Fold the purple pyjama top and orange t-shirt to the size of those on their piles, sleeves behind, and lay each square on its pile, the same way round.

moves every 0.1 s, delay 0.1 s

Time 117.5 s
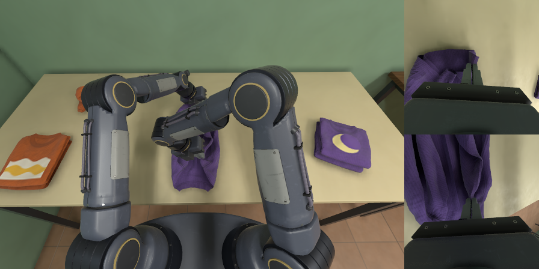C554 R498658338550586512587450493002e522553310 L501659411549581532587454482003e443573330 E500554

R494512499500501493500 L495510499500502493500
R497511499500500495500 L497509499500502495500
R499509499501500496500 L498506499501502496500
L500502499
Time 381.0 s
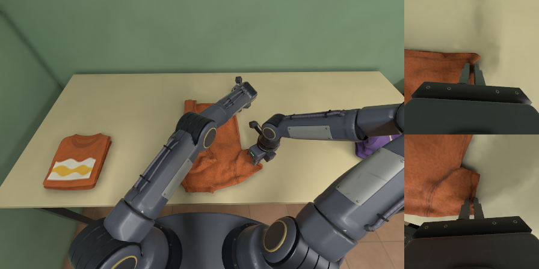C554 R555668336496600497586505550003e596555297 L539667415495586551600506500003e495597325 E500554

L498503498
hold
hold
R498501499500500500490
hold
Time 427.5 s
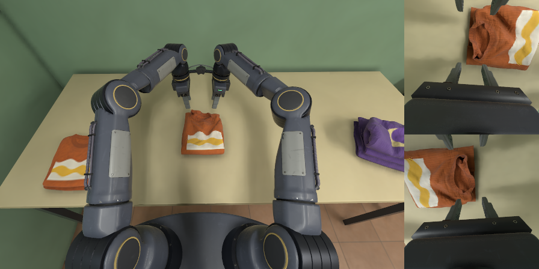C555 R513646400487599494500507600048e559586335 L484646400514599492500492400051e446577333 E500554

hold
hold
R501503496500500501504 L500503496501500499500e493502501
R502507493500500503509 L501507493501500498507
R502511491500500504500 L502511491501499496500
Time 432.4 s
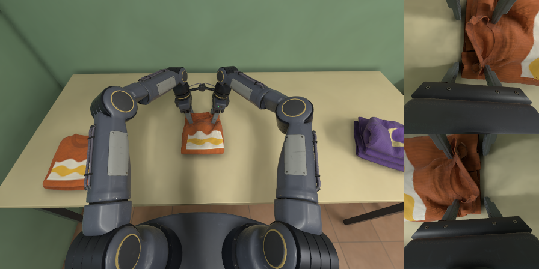C555 R513666396479597489500511599060e566596336 L487666397521597490500489401060e441585335 E500554

R500500495499500500500 L501502495
R500501496499500500492 L501502496499500500492
R500502495499500500500 L501502495
R500502496499500500494 L501503495499500500494
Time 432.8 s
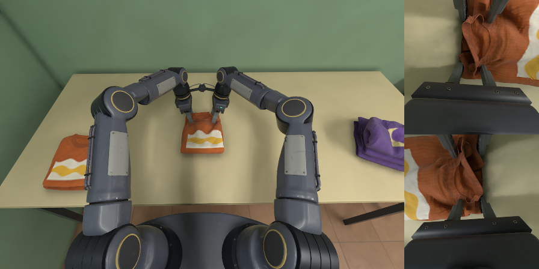C555 R513666395479597487499513599040e566596337 L487666395521597488500488401040e441585335 E500554

R500502495 L501503495
R500502496499500500493 L501503496499500500494
R500502495 L501503495
R500503496499500500493 L500503495499500500493
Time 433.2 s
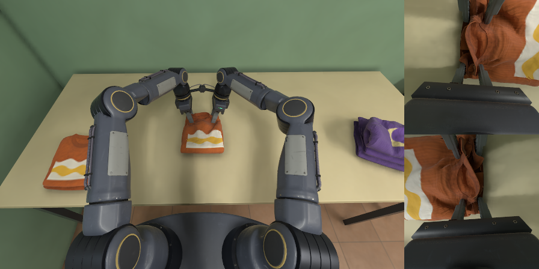C555 R513666394479597486499514599029e566596336 L487666394521597486500486401029e441585335 E500554

R500502496 L500503494
R500502496499500500493 L501503495499500500492
R500502495 L501503495498500500500
R501503496499500500492 L500503495499500500493
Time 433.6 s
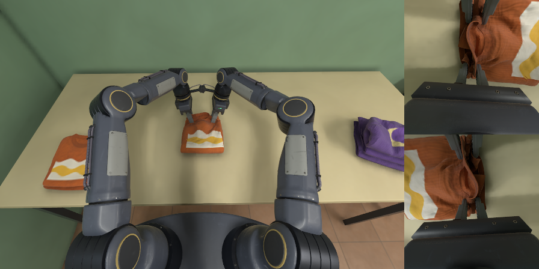C555 R512666392479596485500516599018e567596336 L487666393521596485500484401017e441585335 E500554

R501502495498500499500 L500503494499500500500
R501503496499500499493 L500503495499500500493
R500503497499500500493 L500502497499500500493
R501503498500500500495 L499503498500500501495
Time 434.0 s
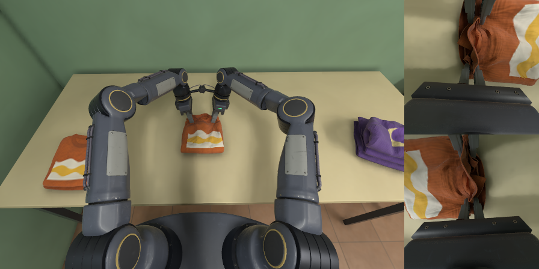C555 R513666392479596483500517599009e567596336 L488666392522596484500483401009e440584335 E500554

L499503498500500501495
R501503498
hold
R501502498
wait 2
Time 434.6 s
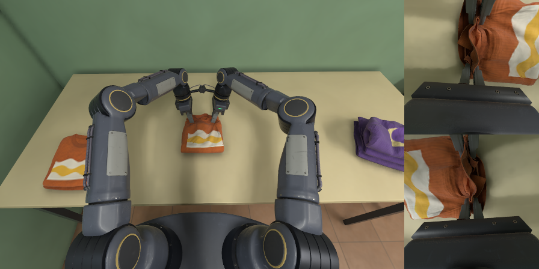C555 R512666391478596483499517598007e567595336 L488666392521596484500483401007e441584335 E500554

R501503499
hold
R501501499 L499502498
R501497499 L499497498
R501491498502501499500 L499491497501500501500
R502485498503501499500 L499484497503500501500
R502479498504500499500 L499478496504500500500
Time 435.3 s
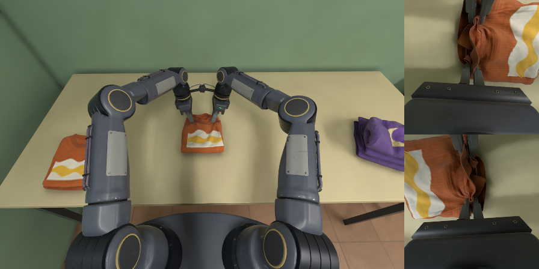C555 R513662391479597485500515599007e568592335 L487663391521597485500485401007e440581333 E500554

R500477497505500499500 L499476496504500500500
R499477495505500500500 L500477495505500500500
R500478494505500500500 L500477494505500500500
R501478494505500500500 L500477493505500500500
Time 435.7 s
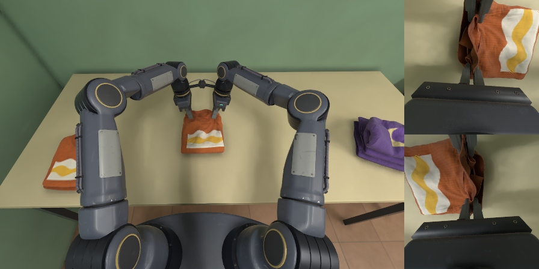C555 R513654390480597491500509600006e572584332 L487654389521597491500491400007e437572329 E500554

R500477492505500500500 L500478492505500500500
R500479492505500500500 L500480492505500500500
R500483492504500500500 L500484493504500500500
R500489495503500500500 L500489495503500500500
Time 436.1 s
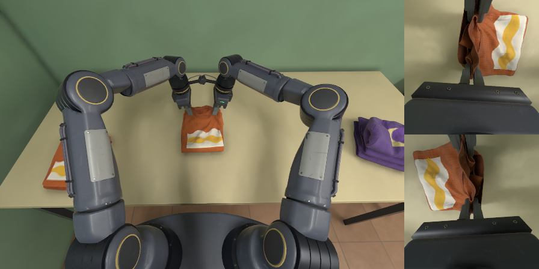C555 R513646387480598498500502600006e575577328 L487646387521598498500498400007e434564324 E500554

hold
R500499498
hold
hold
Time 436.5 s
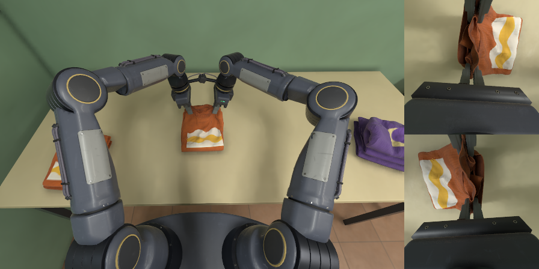C555 R513644386480598500500500600006e576576327 L487644386521598500500500400007e434563323 E500554

R500499499
hold
R500495498501500500500e502501500 L500495497501500500500
R500489495503500500500e506496496 L500489495503500500500
R500481490505500500500 L500480491505500500500
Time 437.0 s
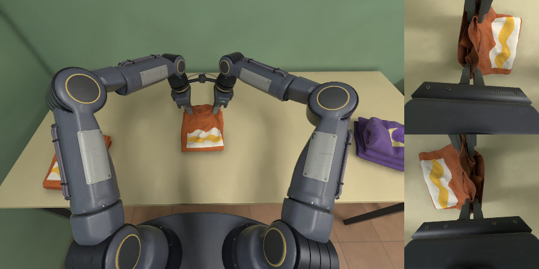C555 R513642385480598501500499600006e577575326 L487642385521598501500501400007e433561321 E500554

R500474486507500500500 L500474486507500501500
R499470484507500500500 L500471484508500501500
R500470483507500500500 L500470483508500500500
R500472482508500500500 L500472482507500500500
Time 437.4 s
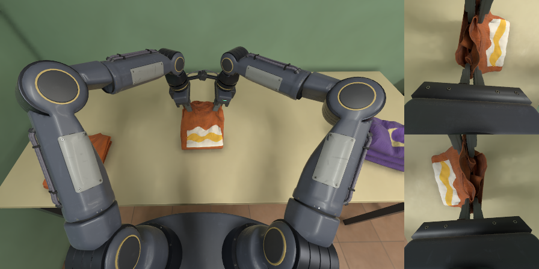C555 R513631379480597511500489599006e581565319 L487631379520597512500512401007e430551312 E500554

R500473481508500500500 L500472481507500500500
R500473480507500501500 L500473480507501500500
R500475479507500501500 L499475479507500500500
R500475477507500500500e508482476 L500476478507500500500
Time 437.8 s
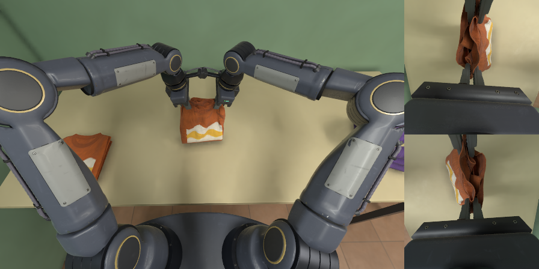C555 R513620371479595522500478597006e585555308 L487620371520595522500522402007e428542300 E500554

R500476476506500500500 L500476476507500500500
R500478475506500500500 L500477475506500500500
R500478474506500500500 L500478474506500500500
R500478473506500500500 L500479473506500500500
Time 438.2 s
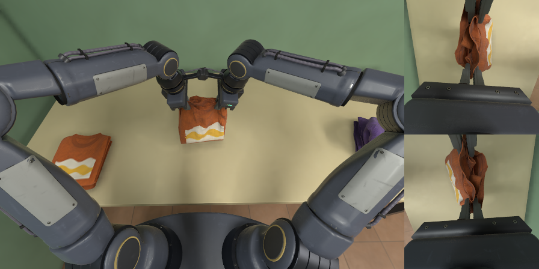C554 R513610361479593531500469595006e587547296 L487610361521593531500532405007e425536286 E500554

R500480473506500500500 L500480472506500500500
R500481472506500500500 L500481472506500500500
R500481472506500500500 L500481472506500500500
R500481471506500500500 L500481472506500500500
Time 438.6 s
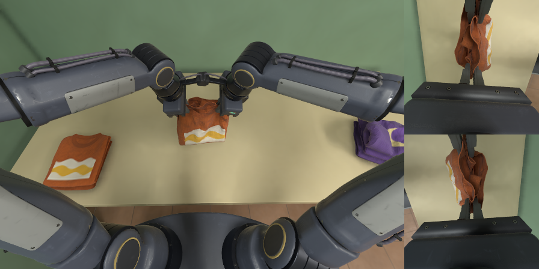C554 R513602350479590539500460592006e587540280 L487602350521590539500540408007e422532271 E500554

R500482471506500500500 L500482471506500500500
R500486475505500500500 L500486474505500500500
R500489480503500500500 L500490480503500500500
R500494488502499500500 L500494488502500501500
